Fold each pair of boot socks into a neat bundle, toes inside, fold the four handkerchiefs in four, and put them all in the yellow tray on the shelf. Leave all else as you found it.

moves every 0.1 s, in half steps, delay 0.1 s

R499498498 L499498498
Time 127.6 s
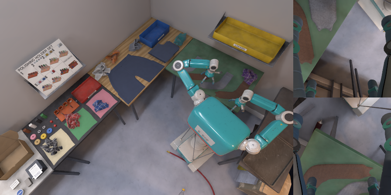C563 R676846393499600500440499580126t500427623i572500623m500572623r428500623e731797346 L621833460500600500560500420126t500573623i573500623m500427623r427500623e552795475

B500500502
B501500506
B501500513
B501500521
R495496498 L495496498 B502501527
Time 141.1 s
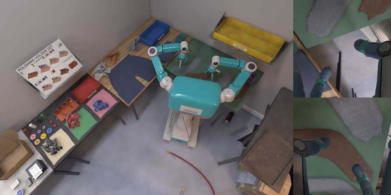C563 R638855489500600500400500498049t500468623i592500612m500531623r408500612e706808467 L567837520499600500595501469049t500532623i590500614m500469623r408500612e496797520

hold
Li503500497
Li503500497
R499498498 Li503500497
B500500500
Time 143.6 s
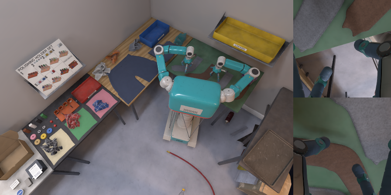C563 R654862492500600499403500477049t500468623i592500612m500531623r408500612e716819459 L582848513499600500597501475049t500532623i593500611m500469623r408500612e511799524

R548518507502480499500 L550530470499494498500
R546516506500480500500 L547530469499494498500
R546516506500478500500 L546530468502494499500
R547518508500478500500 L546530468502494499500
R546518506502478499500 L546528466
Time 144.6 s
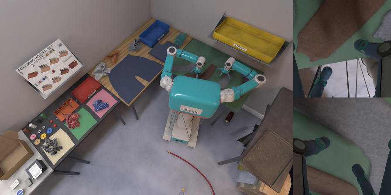C563 R679873497500600500419500442049t500468623i592500612m500531623r408500612e726823442 L608865495499600500599501484049t500532623i593500611m500469623r408500612e541807525

R540514504500488500500 L543528461
R538512505500486500500 L543528461501500497500
R538510505500486500500 L543526461
R537512506502488499500 L542528459
R536512504502488499500 L542526459
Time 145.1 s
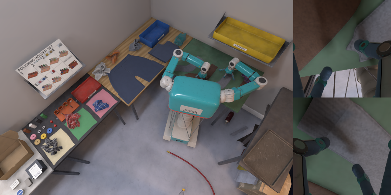C563 R691877499500600500427500432049t500468623i592500612m500531623r408500612e728824437 L619873485500600500599500484049t500532623i593500611m500469623r408500612e556812520

R533510503500488500500 L541524461
R529506503500488500500 L535520467
R521504503500492500500 L527516473
R514502502500494500500 L518510482
R507500501 L511506490
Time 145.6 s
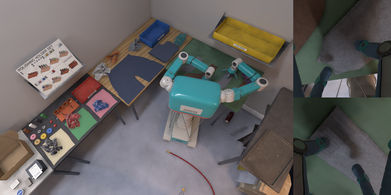C563 R698880500500600500433500425049t500468623i592500612m500531623r408500612e729825434 L629880477500600500599500484049t500532623i593500611m500469623r408500612e567816514

L504502496
R502498499 L501498497
hold
R499498498
hold
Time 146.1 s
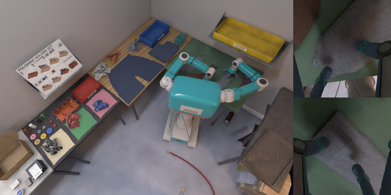C563 R699880500500600500434500425049t500468623i592500612m500531623r408500612e729825434 L630880476500600500599500484049t500532623i593500611m500469623r408500612e569817513

hold
R499496498 L499496498
R498494496 L498494496
hold
hold
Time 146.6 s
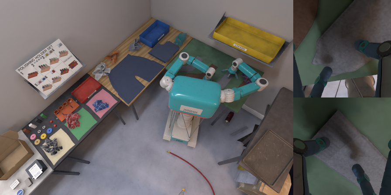C563 R699880500500600500434500425049t500468623i592500612m500531623r408500612e729825434 L630880475500600500599500484049t500532623i593500611m500469623r408500612e569816513

hold
R500498500 L500500500
R501504502 L500504500
R502510504 L500510500
R504512504 L499512498
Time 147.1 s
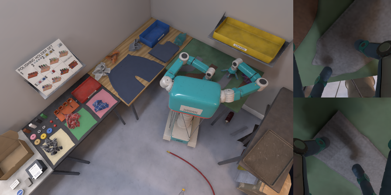C563 R699881500500600500434500425049t500468623i592500612m500531623r408500612e729825434 L630881476500600500599500484049t500532623i593500611m500469623r408500612e569817513

R504510504 L499512498
R503508501 L499508498
R502504499 L501504497
R500502500 L501502497
R500502500 L500504500
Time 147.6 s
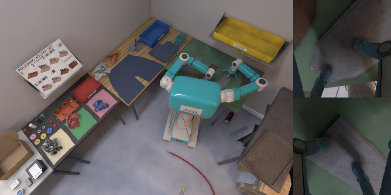C563 R700884501500600500434500425049t500469623i592500612m500531623r408500612e729827434 L630884476500600500599500484049t500531623i593500611m500469623r408500612e569818513

R499504498 L500504500
R499504498
Rm500501500 L500504500t500501500
hold
Lm500499501
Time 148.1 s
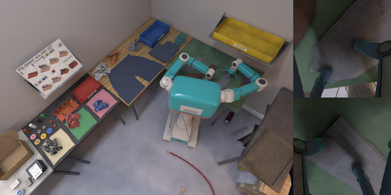C563 R700884501500600500434500425049t500469623i592500612m500531623r408500612e729827435 L630884476500600500599500484049t500531623i593500611m500469623r408500612e569819513

Rt500499500
hold
Rm500501501 Lt500501501
Rt500499501
hold
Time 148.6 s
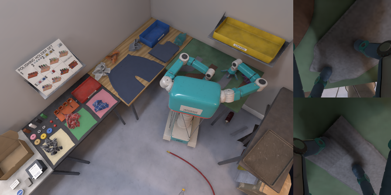C563 R700884501500600500434500425049t500468623i592500612m500531623r408500612e729827435 L630884476500600500599500484049t500531623i593500611m500469623r408500612e569819513

Rt500503501m500497501 Lt500497501m500503501
R498502496t500505500m500496500 L502502499t500495500m500504500
R497504495t500506500m500495500 L504502498t500495500m500505500
R496504493t500506500m500495500 L504504498t500494500m500505500
R496502493t500505500m500495500 L504502500t500495500m500505500
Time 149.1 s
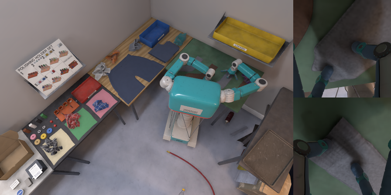C563 R700884501500600500434500425041t500474623i592500612m500528623r408500612e729827434 L631884475500600500599499484041t500527623i593500611m500472623r408500612e570819512

R496502493t500505500m500495500 L506502499t500495500m500504500
R496502493t500505500m500495500 L506502499t500495500m500504500
R495502494t500505500m500495500 L505502497t500495500m500504500
R495502494t500505500m500496500 L504502498t500496500m500504500
R496504493t500504500m500496500 L504502498t500496500m500504500
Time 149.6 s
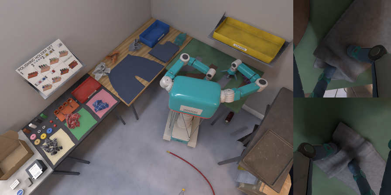C563 R698884500500600500434500425026t500482623i592500612m500521623r408500612e729827434 L632884475501600500599499484026t500518623i594500611m500479623r408500612e571819511

R496504493t500504500m500496500 L506502499t500496500m500504500
R496502493t500504500m500496500 L506502499t500496501m500504501
R496504493t500504501m500496501 L505502497t500496501
R495504494t500504501m500496501 L504502498t500496501m500504501
R495504494t500504501m500496501 L504504498t500495500m500505500
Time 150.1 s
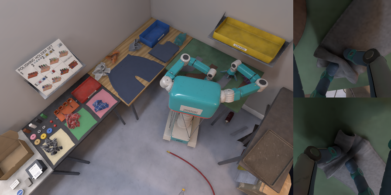C563 R697884498500600500434500425013t500489623i592500612m500515623r408500612e729827433 L634884475501600500599499484014t500511623i594500611m500484623r408500612e572819511

R497504495t500505500m500495500 L504504500t500495500m500505500
Rt500505500m500495500 L502502499t500495500m500505500
Rt500505500m500495500 Lt500496500m500504500
Rt500502500m500496500 Lt500495500m500505500
Rt500510494i503500498m500485492r497500497 L498504501t500499500m500506500
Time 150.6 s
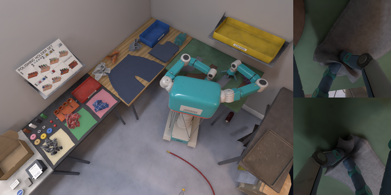C563 R697884498500600501434500425003t500494624i592500612m500511624r408500612e729827433 L634884475501600500599499484002t500505624i594500611m500489624r408500612e573819510

R498504496t500520486i501500500m500472480r499500499 Lt500494497i502500498m500508496
Rt500526479i497500502m500464469r502500502 Lt500483489i500500499m500522485r498500498
Ri494500505m500465470r504500503 L500504500t500475481i498500502m500533473r501500501
Ri494500504r504500503 Lt500473479i496500503m500536469r503500503
Ri497500502r504500503 Li495500503r504500503
